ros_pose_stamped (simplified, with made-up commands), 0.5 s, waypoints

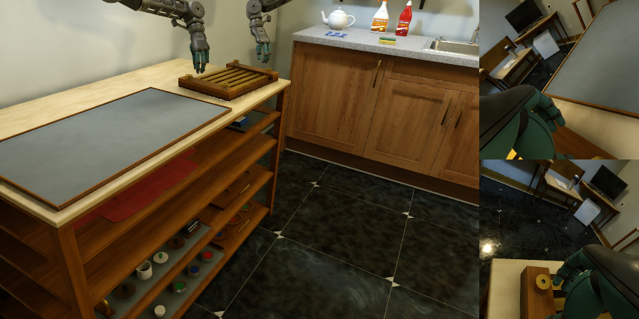R 128 -226 918, 1 0 -100, -96 26 -1, 43, tips 14 17 125, 24 75 126, 7 75 125, -10 40 64. L 118 125 918, 0 1 -100, 97 -23 0, 41, tips 15 -19 124, 24 -75 125, 6 -75 125, -10 -40 66. Base. Camera -1090 826 1295, 68 -53 -50, -59 -80 5
right_pose: {position: {x: 0.1280, y: -0.2259, z: 0.9179}, orientation: {x: -0.607, y: 0.795, z: -0.002, w: 0.007}}
right_gripper: {position: 0.0427}
right_thumb: {thumb_x: 0.0143, thumb_y: 0.0173, thumb_z: 0.1246}
right_index: {index_x: 0.0242, index_y: 0.0747, index_z: 0.1255}
right_middle: {middle_x: 0.0067, middle_y: 0.0752, middle_z: 0.1250}
right_ring: {ring_x: -0.0099, ring_y: 0.0405, ring_z: 0.0641}
left_pose: {position: {x: 0.1176, y: 0.1251, z: 0.9179}, orientation: {x: -0.783, y: -0.622, z: -0.003, w: 0.005}}
left_gripper: {position: 0.0415}
left_thumb: {thumb_x: 0.0151, thumb_y: -0.0187, thumb_z: 0.1245}
left_index: {index_x: 0.0236, index_y: -0.0752, index_z: 0.1253}
left_middle: {middle_x: 0.0063, middle_y: -0.0751, middle_z: 0.1250}
left_ring: {ring_x: -0.0099, ring_y: -0.0402, ring_z: 0.0659}
base: {forward: 0.0000, left: 0.0000, turn_left: 0.000}

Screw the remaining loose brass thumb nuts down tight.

right_pose: {position: {x: 0.1877, y: -0.2061, z: 0.9184}, orientation: {x: -0.900, y: 0.435, z: -0.004, w: 0.002}}
right_gripper: {position: 0.0421}
right_thumb: {thumb_x: 0.0150, thumb_y: 0.0176, thumb_z: 0.1250}
right_index: {index_x: 0.0242, index_y: 0.0750, index_z: 0.1256}
right_ring: {ring_x: -0.0100, ring_y: 0.0403, ring_z: 0.0656}
left_pose: {position: {x: 0.0726, y: 0.1102, z: 0.9180}, orientation: {x: -0.413, y: -0.911, z: -0.003, w: 0.004}}
left_gripper: {position: 0.0417}
left_thumb: {thumb_x: 0.0152, thumb_y: -0.0184, thumb_z: 0.1245}
left_index: {index_x: 0.0235, index_y: -0.0753, index_z: 0.1253}
left_middle: {middle_x: 0.0063, middle_y: -0.0752, middle_z: 0.1249}
left_ring: {ring_x: -0.0099, ring_y: -0.0402, ring_z: 0.0660}
base: {forward: 0.0000, left: 0.0001, turn_left: 0.000}
